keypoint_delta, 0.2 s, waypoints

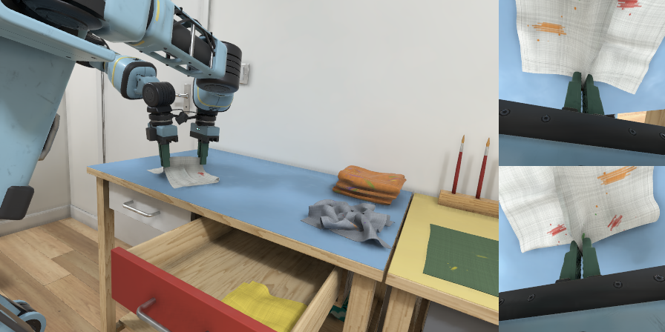R -139 231 987, -2 100 -2, -63 0 78, 5. L -241 230 909, 9 99 8, 63 0 -78, 4. Base. Camera 1058, 2 23 97, 100 -9 0

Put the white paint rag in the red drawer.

R500475495501500496497500504 L498474501495500500502500494 B500500500
